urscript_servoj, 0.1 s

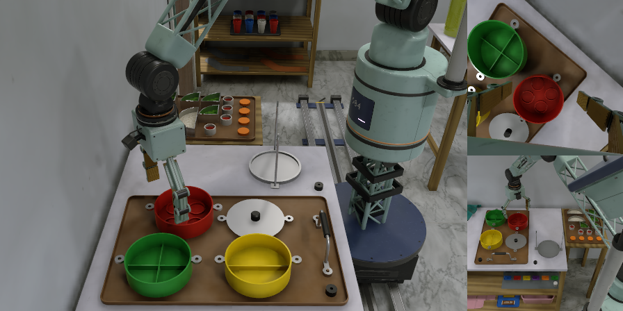R joints -17 54 82 0 44 9, 900 259 82, 0 0 -100, 12 -99 0, 168. Torso joints 149. Base. Camera 1088 1148 867, -31 -75 -59, -92 38 0
servoj([-0.2885, 0.9353, 1.4361, 0.0022, 0.7741, 0.1646])
rq_move(12)
set_torso([0.149])
set_base([0.000, 0.000, 0.0000])

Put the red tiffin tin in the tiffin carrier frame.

servoj([-0.2928, 0.9244, 1.4564, 0.0021, 0.7641, 0.1864])
